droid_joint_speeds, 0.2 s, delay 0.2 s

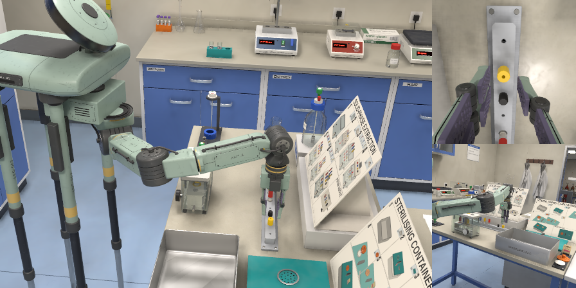R joints 49 102 -81 76 100 -101 106, 808 -103 90, 0 0 -100, -98 -22 0, 32. Torso joints 613. Base. Camera 992 -1361 1026, -25 84 -49, 95 30 3

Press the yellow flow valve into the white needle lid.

[0.04, -0.14, -0.06, 0.11, -0.11, 0.11, 0.04, 0.73, 0.000, 0.000, 0.000, 0.00]
